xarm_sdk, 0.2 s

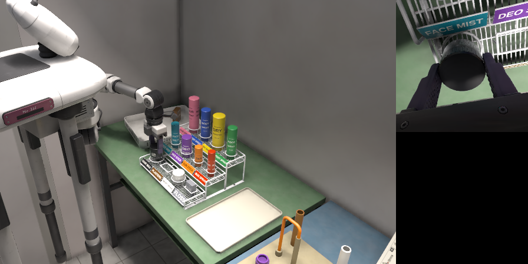R 524 -77 93, 0 0 -100, -22 -97 0, 53. Base. Camera -381 -1081 958, 66 56 -51, 65 -76 1
arm.set_servo_cartesian([523.8, -77.0, 93.4, 179.9, -0.2, -12.9])
arm.set_gripper_position(410)
base.move(0.0, 0.0, 0.0)

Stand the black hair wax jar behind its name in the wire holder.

arm.set_servo_cartesian([524.2, -77.3, 88.7, 180.0, -0.3, -12.9])
arm.set_gripper_position(334)
